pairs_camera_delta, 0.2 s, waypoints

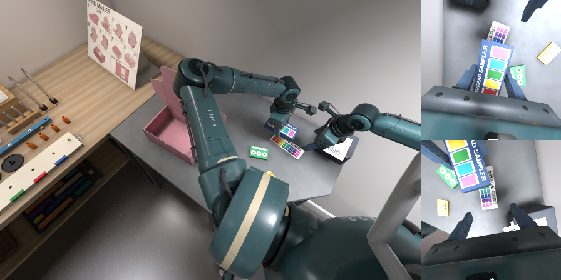R 381 -1 755, -20 30 93, 66 -67 35, 84. L 277 -53 788, 22 49 85, -61 75 -27, 60. Base. Camera 1594, 0 -50 -87

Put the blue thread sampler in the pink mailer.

R: position x=-32 y=-16 z=+25 rotation rx=+0.7 ry=-0.6 rz=+3.8 | L: position x=-46 y=+26 z=-15 rotation rx=+0.9 ry=+1.5 rz=+0.9 grip=-3 | base forward=-1 left=+0 turn_left=+0.0
